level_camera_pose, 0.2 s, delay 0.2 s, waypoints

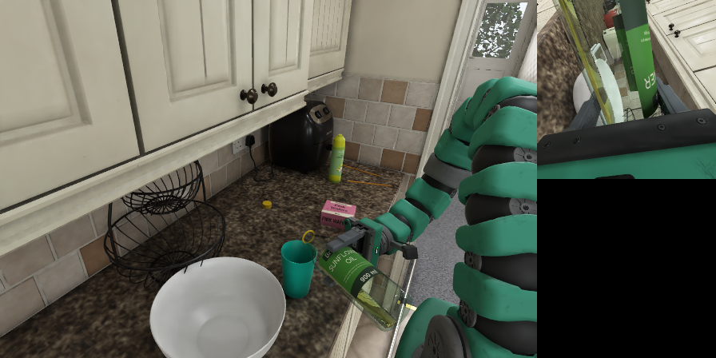R 133 426 468, -82 -1 -57, -3 -100 6, 74. Camera 624, 1 46 89, 100 -2 0
R533607367418499443497400506074

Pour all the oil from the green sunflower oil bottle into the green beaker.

R534606369421497438484404524055
